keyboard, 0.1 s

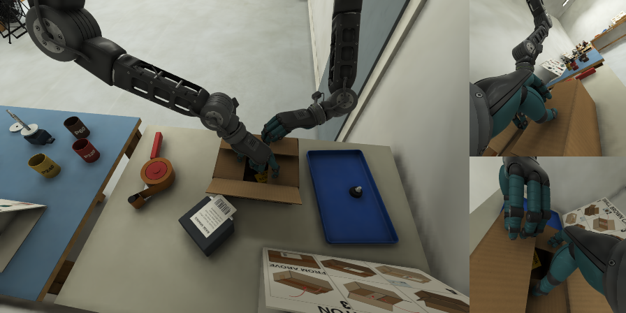R 45 559 366, 1 100 0, 90 0 -44, 96, tips 15 -10 123, 23 106 124, 6 106 125, -10 40 66. L 92 531 448, -55 82 -16, 79 57 23, 26, tips 20 -28 123, 21 -69 126, 4 -69 125, -13 -72 122. Base. Camera 1482, -3 81 58, 100 4 0

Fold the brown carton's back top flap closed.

L> f1 s1 z5 thumb -1 1 0
